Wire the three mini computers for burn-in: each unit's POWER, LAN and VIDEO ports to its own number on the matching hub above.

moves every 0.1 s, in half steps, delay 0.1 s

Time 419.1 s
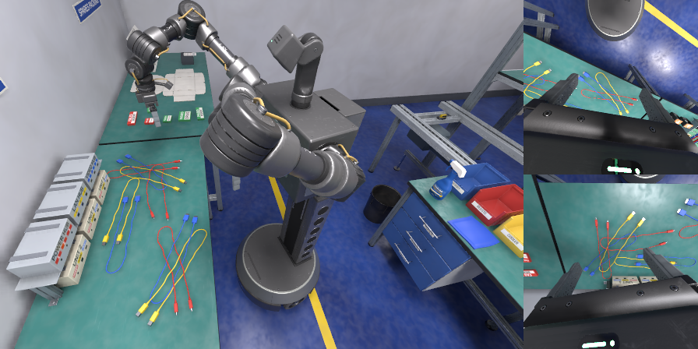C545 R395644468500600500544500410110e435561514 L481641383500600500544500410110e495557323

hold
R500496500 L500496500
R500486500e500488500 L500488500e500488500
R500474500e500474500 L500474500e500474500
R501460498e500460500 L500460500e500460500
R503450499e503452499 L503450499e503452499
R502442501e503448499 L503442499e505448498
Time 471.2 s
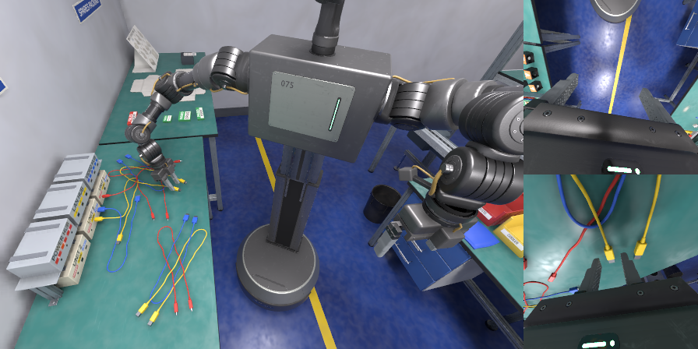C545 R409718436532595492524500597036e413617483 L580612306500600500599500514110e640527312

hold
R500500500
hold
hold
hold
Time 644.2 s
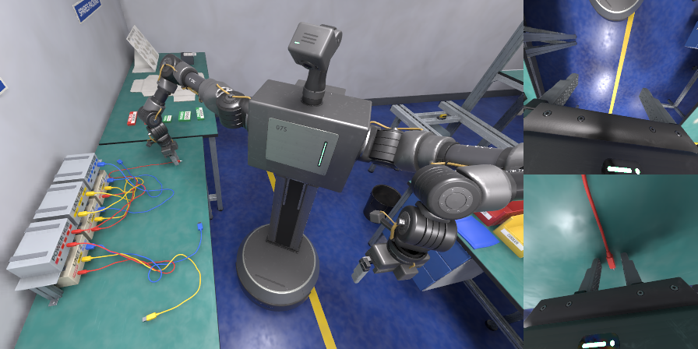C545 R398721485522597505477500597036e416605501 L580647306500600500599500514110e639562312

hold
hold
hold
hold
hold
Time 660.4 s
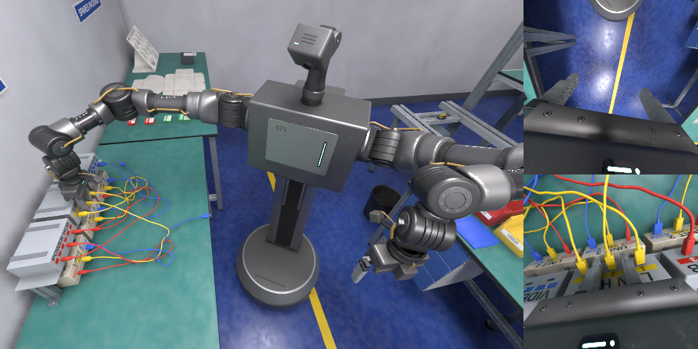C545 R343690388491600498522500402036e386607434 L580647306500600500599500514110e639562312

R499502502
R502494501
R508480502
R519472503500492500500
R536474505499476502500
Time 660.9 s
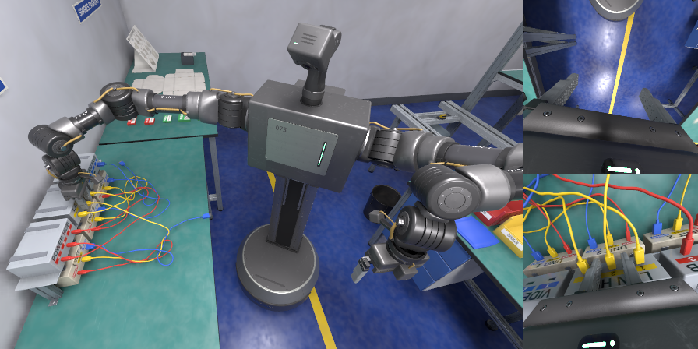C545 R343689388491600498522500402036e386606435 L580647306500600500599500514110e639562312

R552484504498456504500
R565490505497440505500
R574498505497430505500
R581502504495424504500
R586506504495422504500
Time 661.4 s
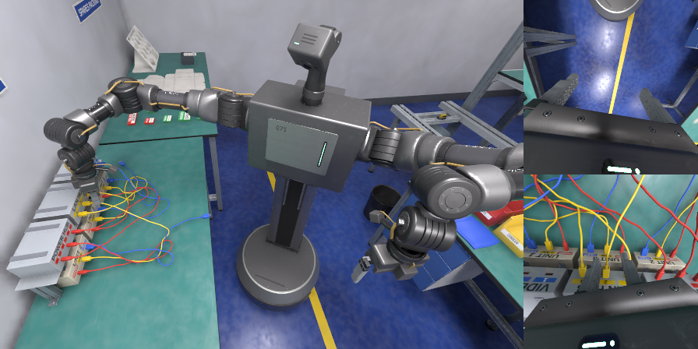C545 R356685389489599493556500417036e387607448 L580647306500600500599500514110e639562312

R589512503494422503500
R590518504494424503500
R594522506493424501500
R594524506493424501500
R596526507492424498500
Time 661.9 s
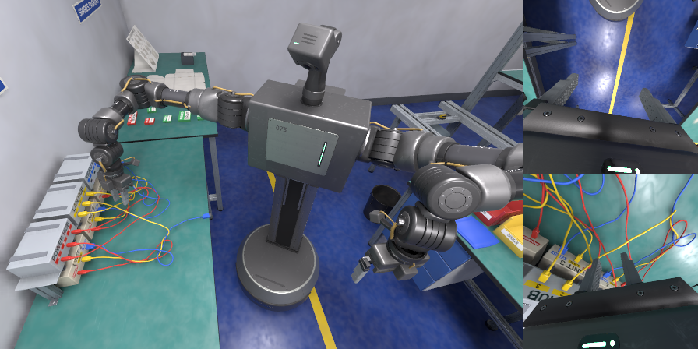C545 R377689390493598482595501469036e390610461 L580647306500600500599500514110e639562312

R597528505492422498500
R597528508492422498500
R597528508492424498500
R597528508493424496500
R596528510494424495500
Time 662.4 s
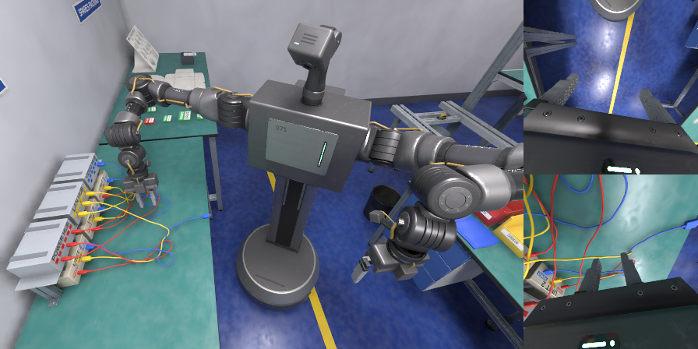C545 R401695391508597476594501533036e392612466 L580647306500600500599500514110e639562312

R596528510495424493500
R596528510495424493500
R596528511495424493500
R593528512495422493500e483500437 Le498500499
R590526513497424492500e482498421
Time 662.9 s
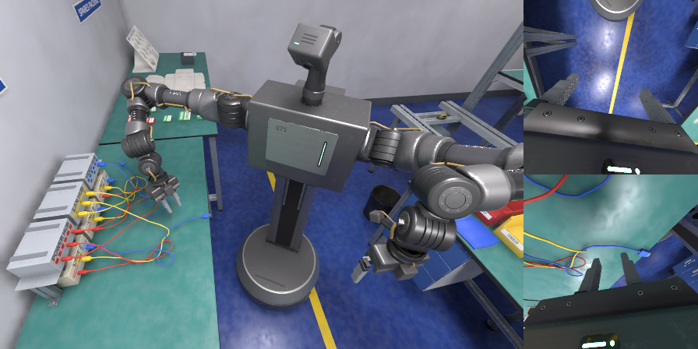C545 R424702394526595482556500583036e390612460 L580647306500600500599500514110e639562312

R584522512497424492500e484500410
R582524516500424491500e488514401
R570520512499432493500e493514401
R560518511501446494500e497512410
R541512508500466496500e501510437
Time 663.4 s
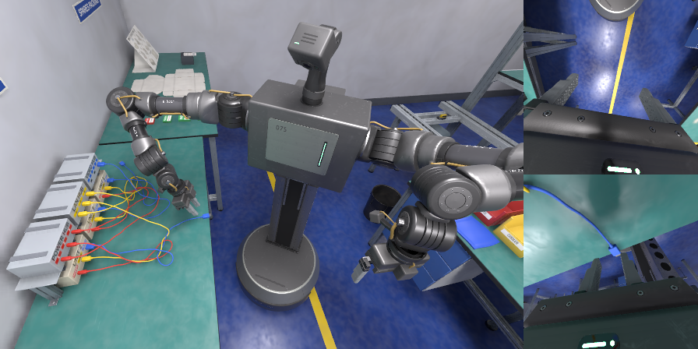C545 R445708397538593502495500600036e386614438 L580647306500600500599500514110e639562312

R522506505501484498500e500506470
hold
hold
hold
R503528504500488500500
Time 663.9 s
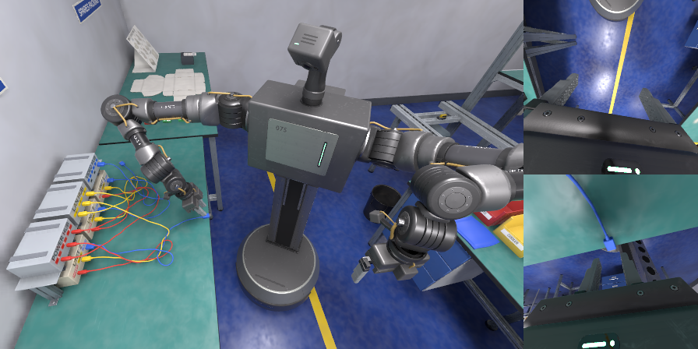C545 R450710398538592508479500598036e386615430 L580647306500600500599500514110e639562312

R506554505500478500500
R504562505500480500500
R501546503
R499526502
hold
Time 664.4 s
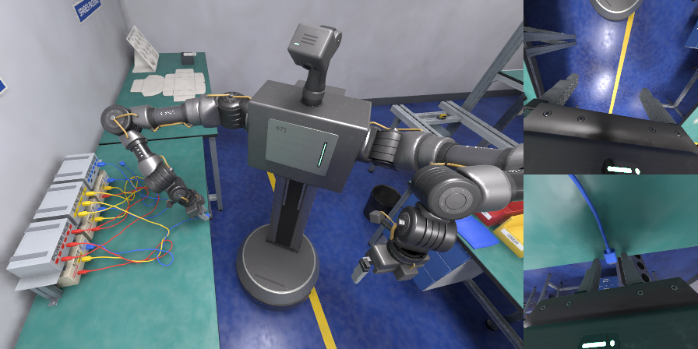C545 R451720398537592513469500595036e387620423 L580647305500600500599500514110e640562312

hold
hold
hold
R500500500500500500464
hold
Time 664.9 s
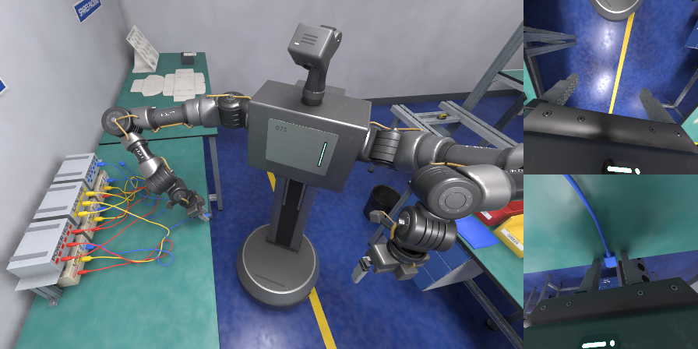C545 R451721398537592512469500595036e387621423 L580647306500600500599500514110e639562312

hold
hold
hold
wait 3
R499490502
R500476500
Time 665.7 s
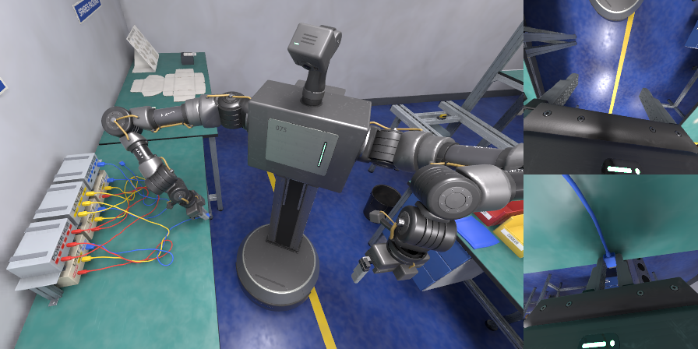C545 R451721398537592512469500595019e387621423 L580647306500600500599500514110e639562312

R490462502500508500500
R474456507500524500500
R453456512500546500500
R441460514500562500500
R430464518500574500500
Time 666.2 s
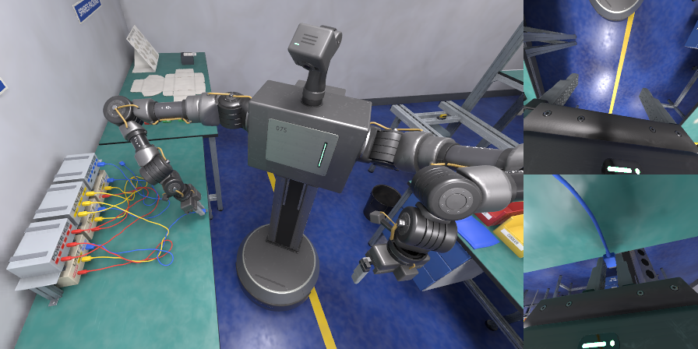C545 R446713399538592506483500599019e386616435 L580647305500600500599500514110e640562312

R424466517500578500500
R418468518500580500500
R414468518500580500500
R413470520500578500500e553502615
R408472520500578500500e552506599
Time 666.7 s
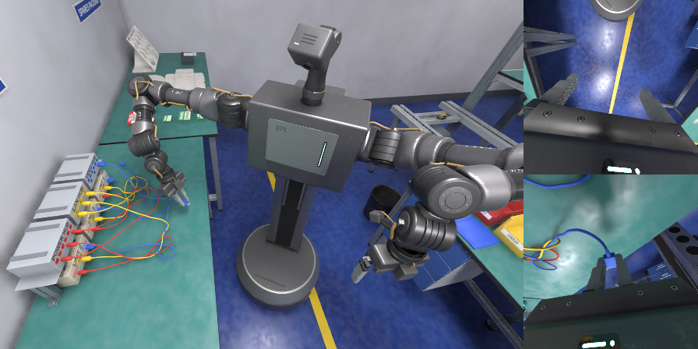C545 R427704404535592482547500588019e394613471 L580647306500600500599500514110e640562312

R408472520500578500500e551506585
R407474524500578500500e548506572
R406472525502578501500e545506562
R406472525502578501500e539508550
R403472526499580502500
